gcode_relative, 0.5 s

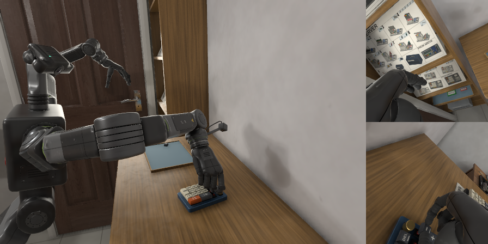R 479 -464 40, 0 0 -100, -16 -99 0, 6, tips 19 32 107, 20 60 109, 6 45 63, -10 43 56, -22 42 51. L 406 273 310, 0 0 -100, -100 0 0, 96, tips 15 12 123, 21 -106 124, 4 -106 125, -13 -107 122, -28 -104 102. Base. Camera 118 -959 451, 46 84 -29, 87 -49 -5

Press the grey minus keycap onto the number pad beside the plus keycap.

T1 G91 G1 X1.3 Y1.6 Z-0.5 A0.0 B0.0 C0.0 S0.0
T2 G91 G1 X0.0 Y0.3 Z-0.1
